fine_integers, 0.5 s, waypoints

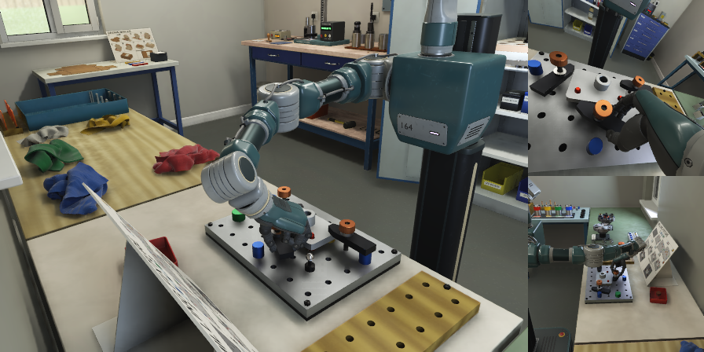R 543 14 28, -8 -19 -98, -93 38 0, 24, tips 15 28 124, 24 67 125, 6 67 125, -10 41 57, -22 42 52. Base. Camera 965 540 484, -54 -74 -41, -80 60 -4
54346,1399,2766,16588,-24612,1697,2386,1524,2810,12380,2389,6691,12507,613,6701,12460,-979,4137,5702,-2192,4157,5160,0,0,0

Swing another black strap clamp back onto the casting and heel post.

55263,894,4119,12565,-25953,1855,924,1921,6057,11007,2164,4922,11917,540,5090,11788,-977,4254,5587,-2172,4190,5075,-7,-4,-1
